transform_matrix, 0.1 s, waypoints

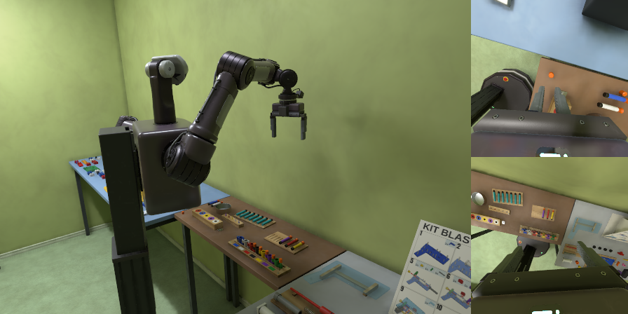R 503 1 487, 0 0 -100, 57 -82 0, 110. L 176 550 68, 0 -2 -100, 89 45 0, 20. Base. Camera -94 -1100 741, 32 91 -26, 94 -34 -5
right matrix: 0.820 0.572 0.000 0.503 0.572 -0.820 0.002 0.001 0.001 -0.002 -1.000 0.487; gripper: 0.110
left matrix: -0.449 0.893 0.004 0.176 0.893 0.449 -0.015 0.550 -0.016 -0.003 -1.000 0.068; gripper: 0.020
base: 0.000 0.000 0.000

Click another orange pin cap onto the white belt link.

right matrix: 0.811 0.584 -0.004 0.504 0.584 -0.811 0.002 0.000 -0.003 -0.004 -1.000 0.487
left matrix: -0.431 0.902 -0.001 0.171 0.902 0.431 -0.003 0.567 -0.002 -0.002 -1.000 0.044
base: -0.001 0.000 0.000
